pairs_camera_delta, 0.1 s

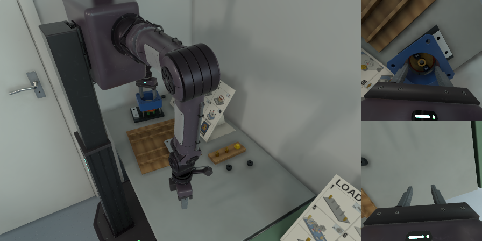R 8 286 864, 2 79 61, 18 60 -78, 48. L -188 -137 1370, 1 80 61, -94 -19 28, 70. Base. Camera 1590, -2 -79 -61

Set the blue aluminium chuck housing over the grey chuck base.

R: position x=+0 y=+0 z=+0 | L: position x=+0 y=+2 z=+2 grip=+20 | base forward=+0 left=+0 turn_left=+0.0
